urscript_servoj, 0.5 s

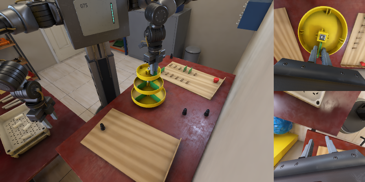R joints 93 63 -118 121 -67 -12 -88, 385 -405 140, 0 0 -100, -81 59 0, 40. L joints 105 23 -113 125 -68 2 18, 423 162 238, 0 0 -100, -15 99 0, 16. Torso joints 791. Base. Camera 938 -217 679, -65 34 -68, 50 87 -5
servoj([1.6165, 1.0968, -2.0672, 2.1172, -1.1609, -0.2156, -1.5440]) # right
rq_move(163) # right
servoj([1.8311, 0.4037, -1.9677, 2.1775, -1.1943, 0.0297, 0.3129]) # left
rq_move(219) # left
set_torso([0.791])
set_base([0.000, 0.000, 0.0000])

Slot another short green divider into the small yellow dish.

servoj([1.6168, 1.0973, -2.0673, 2.1186, -1.1611, -0.2164, -1.5431]) # right
servoj([1.8708, 0.4168, -1.9459, 2.1986, -1.2075, 0.0739, 0.3118]) # left
